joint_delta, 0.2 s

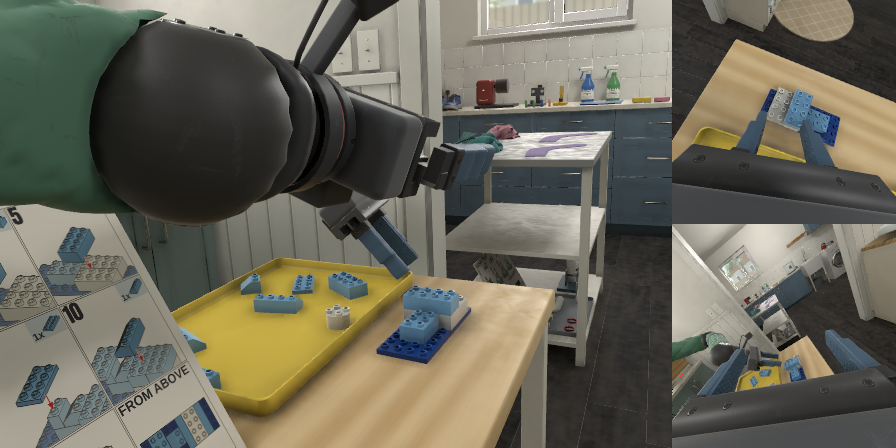R joints 83 68 -98 99 4 35 -86, 827 -321 276, 40 91 -12, 85 -41 -33, 110. L joints 64 29 -84 108 -152 75 73, 798 -31 79, 63 -12 -77, -18 -98 0, 47. Torso joints 721. Base. Camera 851 -747 314, -19 95 -24, 98 17 -7

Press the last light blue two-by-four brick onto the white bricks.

R499499500499501501499500 L476492512529459639638531 B500500500
